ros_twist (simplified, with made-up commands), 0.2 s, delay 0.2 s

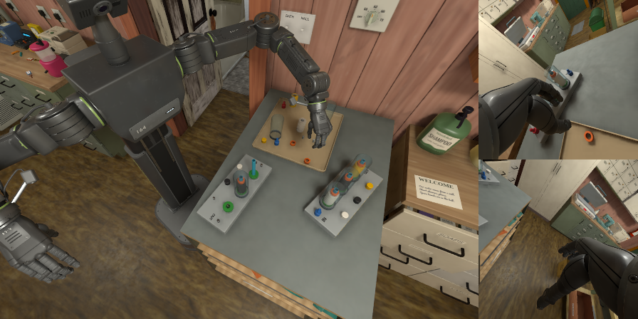R 324 -382 1174, 0 0 -100, 100 0 0, 81, tips 13 -10 103, 18 89 104, 3 90 105, -11 90 102, -24 88 86. L 539 349 1036, -1 -1 -100, -85 52 0, 34, tips 13 -16 104, 20 -63 105, 5 -62 105, -8 -34 56, -18 -33 50. Base. Camera 697 -198 1651, -41 41 -81, 75 67 -4

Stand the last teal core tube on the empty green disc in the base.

right_twist: {linear: {x: 0.000, y: 0.000, z: 0.000}, angular: {x: 0.00, y: 0.00, z: 0.00}}
right_gripper: {position: 0.081}
right_thumb: {thumb_x: 0.000, thumb_y: 0.000, thumb_z: 0.000}
right_index: {index_x: 0.000, index_y: 0.000, index_z: 0.000}
right_middle: {middle_x: 0.000, middle_y: 0.000, middle_z: 0.000}
right_ring: {ring_x: 0.000, ring_y: 0.000, ring_z: 0.000}
right_little: {little_x: 0.000, little_y: 0.000, little_z: 0.000}
left_twist: {linear: {x: -0.007, y: 0.230, z: -0.021}, angular: {x: 0.00, y: 0.00, z: 0.24}}
left_gripper: {position: 0.034}
left_thumb: {thumb_x: 0.000, thumb_y: 0.000, thumb_z: 0.000}
left_index: {index_x: 0.000, index_y: 0.000, index_z: 0.000}
left_middle: {middle_x: 0.000, middle_y: 0.000, middle_z: 0.000}
left_ring: {ring_x: 0.000, ring_y: 0.000, ring_z: 0.000}
left_little: {little_x: 0.000, little_y: 0.000, little_z: 0.000}
cmd_vel: {linear: {x: 0.000, y: 0.000}, angular: {z: 0.00}}
